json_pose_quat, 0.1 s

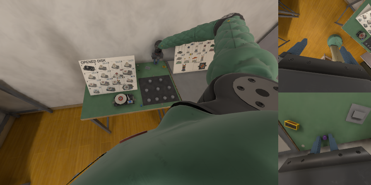R 751 -642 12, 0 0 -100, 39 92 0, 26. L 549 498 642, 0 0 -100, 0 -100 0, 110. Base. Head -32 58. Camera 121 -37 771, 45 -28 -85, -52 -85 0
{"right": {"position": [0.751, -0.642, 0.012], "rotation": [0.000, 0.201, 0.980, 0.002], "gripper": 0.026}, "left": {"position": [0.549, 0.498, 0.642], "rotation": [0.000, -1.000, 0.000, 0.001], "gripper": 0.110}, "base": [0.000, 0.000, 0.000], "head": [-0.551, 1.008]}

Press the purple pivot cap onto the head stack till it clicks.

{"right": {"position": [0.751, -0.642, 0.009]}, "left": {"position": [0.548, 0.498, 0.643], "rotation": [-0.001, -1.000, 0.000, 0.001]}, "head": [-0.548, 1.007]}
